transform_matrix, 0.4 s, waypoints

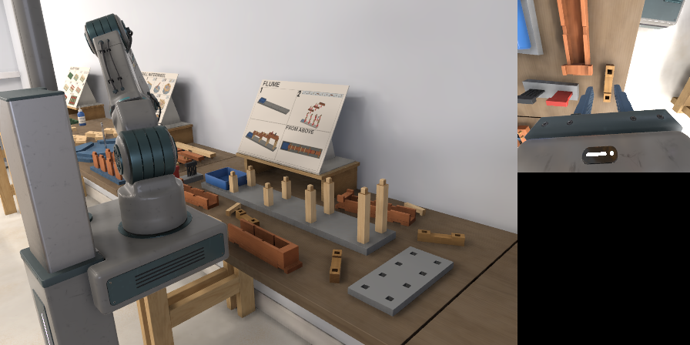R 309 492 110, -1 0 -100, -98 -19 1, 38. Base. Camera -329 -837 548, 61 73 -32, 75 -66 -5
matrix: 0.185 -0.983 -0.009 0.309 -0.983 -0.185 -0.003 0.492 0.001 0.010 -1.000 0.110; gripper: 0.038
base: 0.000 0.000 0.000

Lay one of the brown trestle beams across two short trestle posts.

matrix: 0.029 -1.000 -0.011 0.288 -1.000 -0.029 0.004 0.516 -0.005 0.011 -1.000 0.051
